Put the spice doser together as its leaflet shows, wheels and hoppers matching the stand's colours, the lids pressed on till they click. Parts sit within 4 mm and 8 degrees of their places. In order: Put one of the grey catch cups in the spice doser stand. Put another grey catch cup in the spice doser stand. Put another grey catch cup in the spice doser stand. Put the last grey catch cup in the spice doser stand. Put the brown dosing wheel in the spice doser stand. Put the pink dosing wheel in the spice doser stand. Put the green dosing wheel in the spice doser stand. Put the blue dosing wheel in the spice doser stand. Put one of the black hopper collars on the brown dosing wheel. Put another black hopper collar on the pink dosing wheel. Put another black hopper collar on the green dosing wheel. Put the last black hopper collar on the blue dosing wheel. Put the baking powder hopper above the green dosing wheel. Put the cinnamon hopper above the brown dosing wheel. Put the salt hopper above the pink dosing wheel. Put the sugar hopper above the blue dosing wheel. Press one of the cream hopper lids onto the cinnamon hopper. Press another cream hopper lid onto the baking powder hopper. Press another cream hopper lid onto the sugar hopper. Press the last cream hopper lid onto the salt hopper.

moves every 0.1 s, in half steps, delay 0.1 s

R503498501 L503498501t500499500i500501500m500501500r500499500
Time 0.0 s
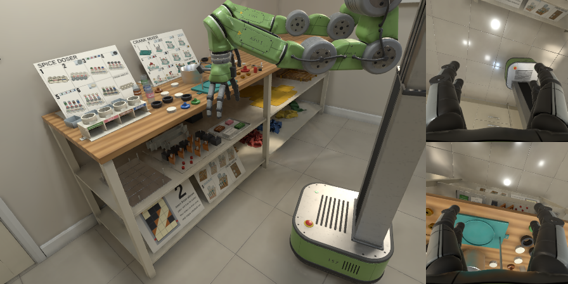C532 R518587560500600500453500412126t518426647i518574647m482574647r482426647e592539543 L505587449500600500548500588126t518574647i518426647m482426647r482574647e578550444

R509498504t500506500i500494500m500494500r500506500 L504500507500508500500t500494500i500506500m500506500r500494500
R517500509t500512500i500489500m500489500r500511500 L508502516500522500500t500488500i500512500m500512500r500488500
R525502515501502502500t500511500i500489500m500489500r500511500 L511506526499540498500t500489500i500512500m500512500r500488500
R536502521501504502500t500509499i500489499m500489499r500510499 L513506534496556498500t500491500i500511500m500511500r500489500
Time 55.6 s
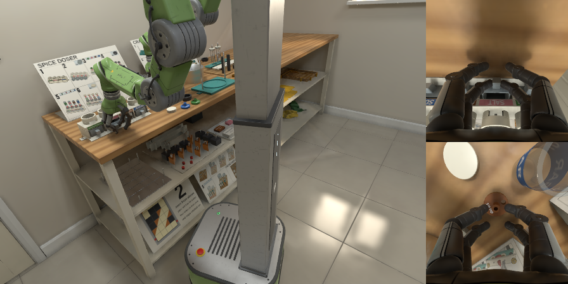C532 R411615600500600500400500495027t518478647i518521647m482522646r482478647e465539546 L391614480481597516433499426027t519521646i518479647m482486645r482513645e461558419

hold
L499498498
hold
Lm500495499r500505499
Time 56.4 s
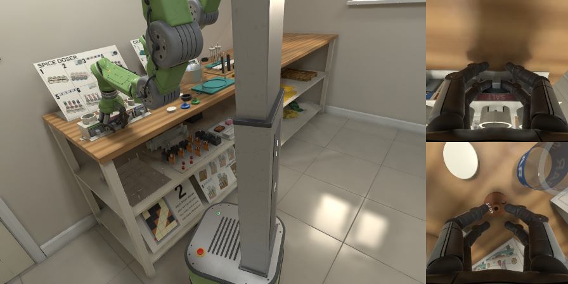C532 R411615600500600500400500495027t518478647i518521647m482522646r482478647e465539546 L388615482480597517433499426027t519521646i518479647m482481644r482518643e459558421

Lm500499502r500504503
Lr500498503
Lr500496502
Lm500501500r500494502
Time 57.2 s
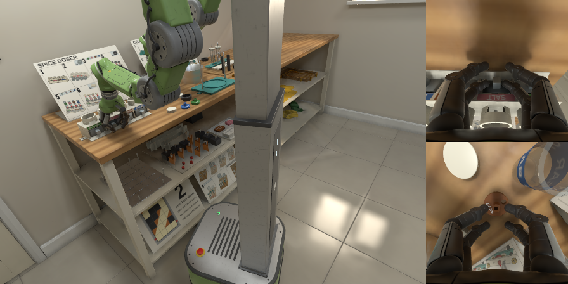C532 R411615600500600500400500495027t518478647i518521647m482522646r482478647e465539546 L388615482480597517433499426027t519521646i518479647m482478645r482517646e459558421

Rt500503500i500497500m500498500r500503500
Rt500505500i500495500m500492500r500508500 Lr500502500
Rt500505500i500495500m500490500r500510500 Lm500500501r500501501
Rt500505500i500495500m500496500r500505500 Lm500501501
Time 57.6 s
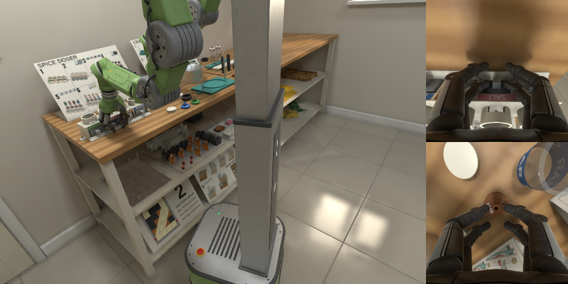C532 R411615600500600500400500495022t518481647i518519647m482520646r482481647e465539546 L388615482480597517433499426027t519521646i518479647m482478645r482520645e459558421

Rt500505500i500495500m500495500r500504500
Rt500501500i500498500m500499500 Lr500500501
Rt500504498i500493497m500492497r500508497
Rt500508496i500488495m500488495r500513495
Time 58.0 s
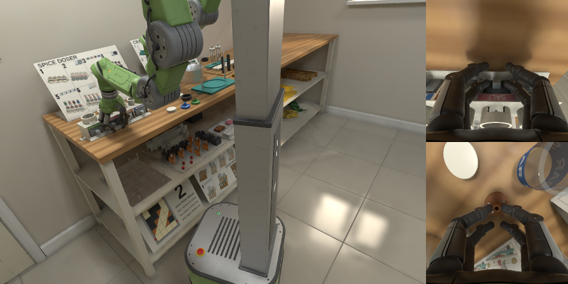C532 R411615600500600500400500495012t518486647i518514647m482513646r482487647e465539546 L388615482480597517433499426027t519521646i518479647m482479646r482521646e459558421

R502494496t500511496i500485494m500486494r500515494 L502498496
R502476496r500510495 L504492495
R501452497r500509496 L507484491500498500500
R500422496 L512474486
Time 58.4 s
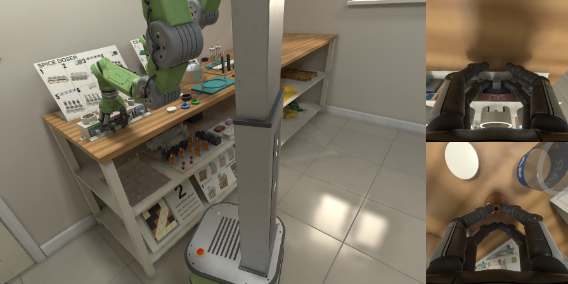C532 R412613600500600500400500495009t518487646i518512646m482507644r482495644e465539545 L388614482480597517433499426027t519521646i518479647m482479646r482521647e459558420

R498398489 L515468479500496500500
R496380474502496499500t500509496 L515464475500494500500
R489380455502492499500 L513464467500494500500
R478410420504486500500 L510466462500492500500
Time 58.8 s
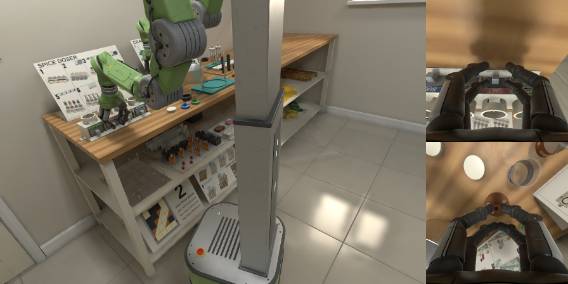C532 R411595598500600501400500494009t518487646i518512646m482507644r482495644e466537543 L391608479479596516435499424027t519521646i518479647m482479646r482521647e462557418

R468448388506478499500 L508470458500490500500
R465476367509470499500 L503472454500488500500
R462484362510466501500 L502476452500488500500
R463486361511462503500 L499480452499486498500
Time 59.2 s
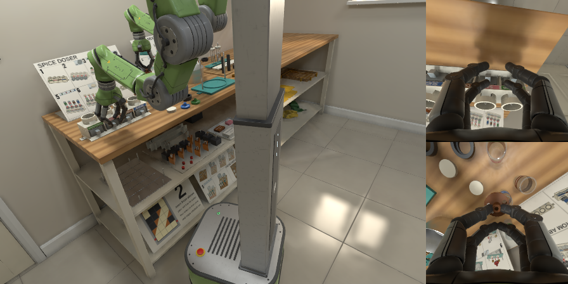C532 R405582579499600506402500480009t518488646i518512646m482507644r482495644e467539531 L392602471478596515440499420027t519521646i518479647m482479646r482521647e466556414

R465486363511460503500 L496480451499486498500
R466488364512460504500 L496484451500486500500
R464488365513460506500 L496486451500486500500
R464488365511462507500 L495488449500484500500
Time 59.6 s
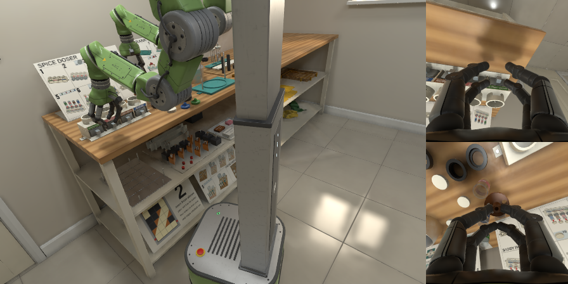C532 R398579551493599514411500454009t518488646i518512646m482507644r482495644e470543516 L392598461477596513448500414027t519521646i518479647m482479646r482521647e469555411

R464486365509464507500 L494486450500484500500
R465488367507466508500 L494488450500486500500
R466496373506470506500 L493488453500488500500
R475526400503480505500 L495490456498492501500
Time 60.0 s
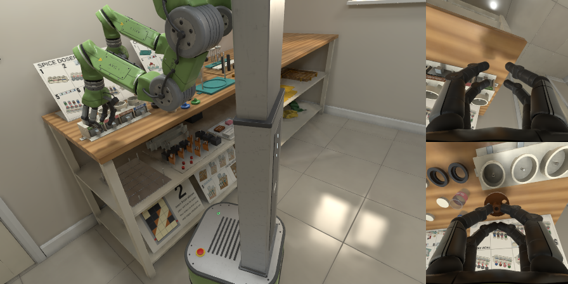C532 R390576524484597519426501433009t518488646i518512646m482507644r482495644e471545505 L390596451476596511458500409027t519521646i518479647m482479646r482521647e472555410

R484554435502488503500 L496490463498494501500
R493562469 L497492472498494501500
R498552489 L500494481
R503530501 L501496490
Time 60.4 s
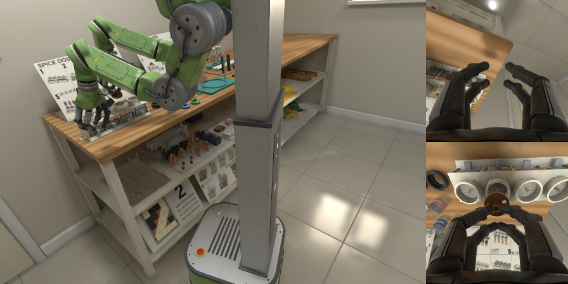C532 R386585509481596520433502426009t518488646i518512646m482507644r482495644e471549500 L389594443475596510462500407027t519521646i518479647m482479646r482521647e473554409

hold
L503498501500500500500
hold
hold
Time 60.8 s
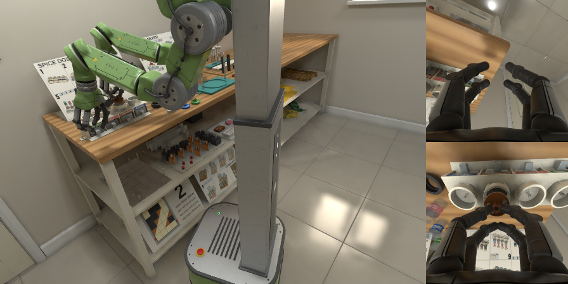C532 R386589509480596519433501426009t518488646i518512646m482507644r482495644e472551500 L389593441475596509463500407027t519521646i518479647m482479646r482521647e474554409

hold
R502498503
hold
L504498502
hold
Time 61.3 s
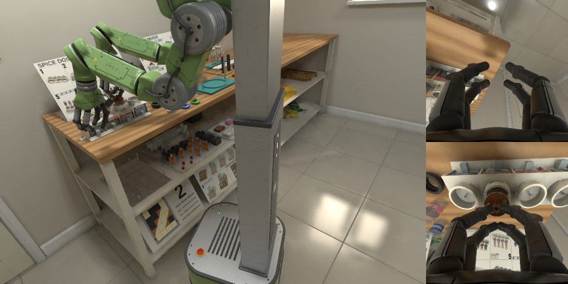C532 R386589509480596519433501426009t518488646i518512646m482507644r482495644e472551500 L389593441475596509463500407027t519521646i518479647m482479646r482521647e474554409

hold
hold
R503508498498500501500
R504516495
R507516496497500499500
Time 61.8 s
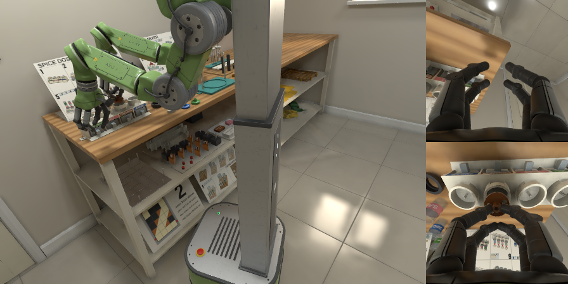C532 R386589509480596519433500426009t518488646i518512646m482507644r482495644e472551500 L389593442475596509463500407027t519521646i518479647m482479646r482521647e474554409

R505510497495500496500
R503506501489500490500
R499508503484500481500
R496510505479500477500 L500500500
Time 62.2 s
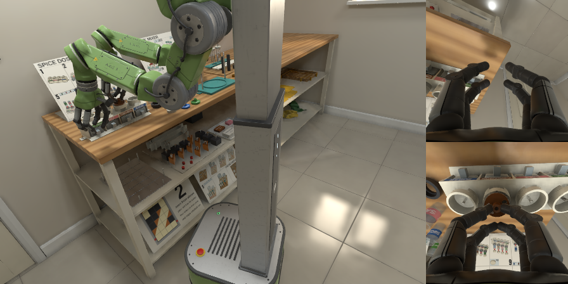C532 R386592508483597515433500426009t518488646i518512646m482507644r482495644e472551501 L389593442475596509463500407027t519521646i518479647m482479646r482521647e474554409

R492512507478500476500
R495512508483500482500
R497510507489500490500
R500516504495500496500
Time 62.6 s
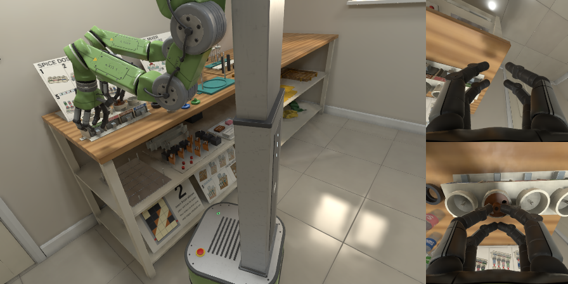C532 R385595509498600502433500426009t518488646i518512646m482507644r482495644e462546504 L389594442476596509463500407027t519521646i518479647m482479646r482521647e473554409

R501520502
R502516499
hold
R502498499
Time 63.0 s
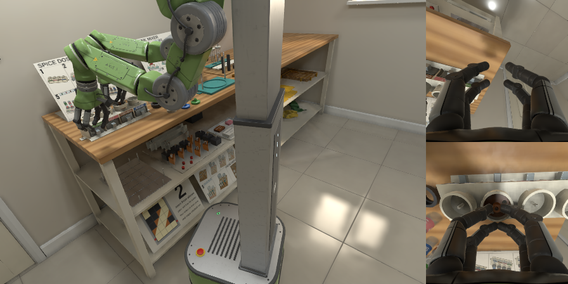C532 R385598510501600500433500426009t518488646i518512646m482507644r482495644e461546505 L389593442475596509463500407027t519521646i518479647m482479646r482521647e474554409

hold
Rt500507497i500490496m500493497r500507497 Lm500499501
Rt500502499i500497499m500498499r500502499
Rt500499500i500501500m500501500r500499500
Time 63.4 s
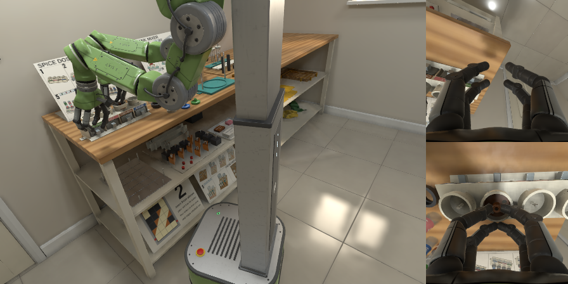C532 R385598510500600500433500426009t518487646i518512646m482507644r482495644e461546505 L389594442475596509463500407027t519521646i518479647m482479646r482521647e474554409

Rt500499500i500501500m500501500r500499500
Rt500498500i500502500m500502500r500498500
Rt500498500i500503500m500502500r500498500
Rt500497500i500504500m500503500r500497500
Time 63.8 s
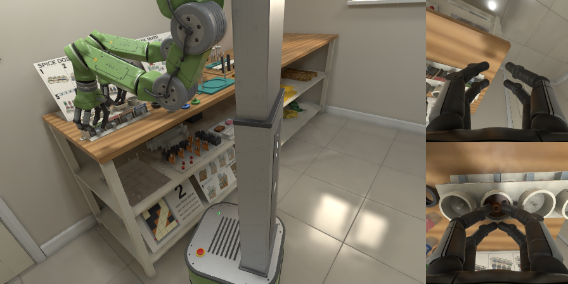C532 R385598510500600500433500426012t518485647i518514646m482508644r482493644e461546505 L389594442475596509463500407027t519521646i518479647m482478647r482521647e474554409

Ri500505500
hold
Ri500505501
Ri500505501 L501498497
R503496501t500498500i500505502 L495492480500494500500
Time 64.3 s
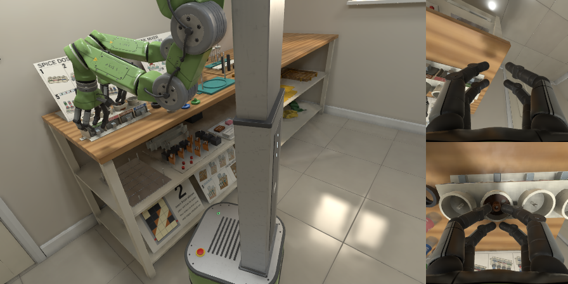C532 R385598510500600500433500426016t518484646i518515645m482511644r482490645e461546505 L389594442475596509463500407027t519521646i518479647m482478647r482521647e474554409

R503492501500498500500i500506502 L489486458501486502500
R502488499500496500500 L480476431500476504500
R502482499500496500500 L472470410501468506500
R502478499500494500500t500501500 L465464391501456509500
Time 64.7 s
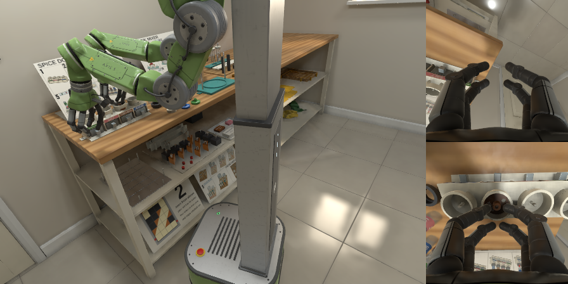C532 R385597510500600499434500425021t518482646i518519646m482511644r482490645e461546505 L386591434474596508471500404027t519521646i518479647m482478647r482521647e474554409

R503476501500492500500t500501500i500498500m500504501r500495501 L460462379500446512500
R503476501500492500500i500497500m500505502r500493502 L460458375498438513500
R503476501500492500500t500499501m500505502 L462458374497432514500
R503476501500490500500m500504501r500496501 L464458374495428515500
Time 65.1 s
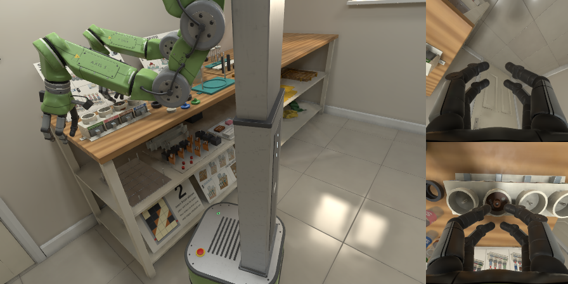C532 R385592510500600499438500422021t518483646i518519647m482514645r482487645e461544505 L378584410466594498506501400027t519521646i518479647m482478647r482521647e471552410

R503474501500490500500m500502501 L471458373493424516500
R500474500500490500500 L481456371490420515500
R500474500500488500500r500499501 L491454372488418514500
R503476501500488500500r500499500 L502454371486418511500e450492486
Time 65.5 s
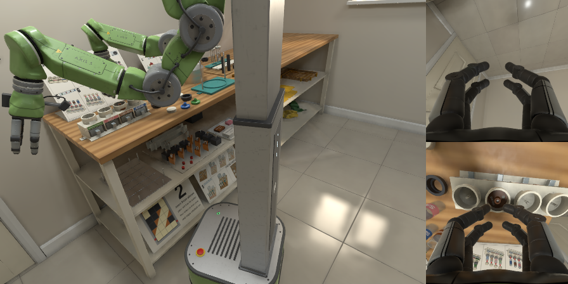C532 R385588510500600499443499418020t518482647i518518647m482517647r482483646e460542505 L372575384464590477555501417027t519521646i518479647m482478647r482521647e464551409

R503476501500490500500 L512452372485418509500e443492483
R503476501500490500500 L526454375484418508500
R503476501500488500500 L535454376482418506500
R504476500500488500500 L548456378481420504500
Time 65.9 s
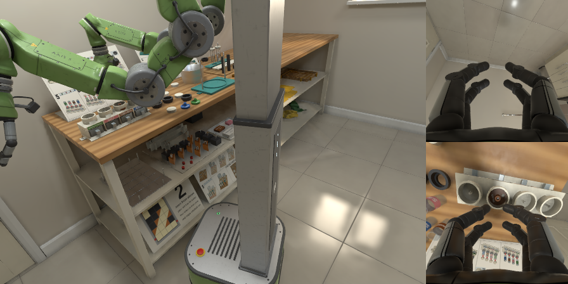C532 R385583510500600499450499413020t518482647i518518647m482518647r482482646e460539505 L374566357479585452591500460027t519521646i518479647m482478647r482521647e454548405

R503476501500490500500 L556454383482424501500
R503474501500492500500 L565456387484426500500
R503474501500492500500 L568456387483430499500
R503476501502492499500 L570458388485436498500
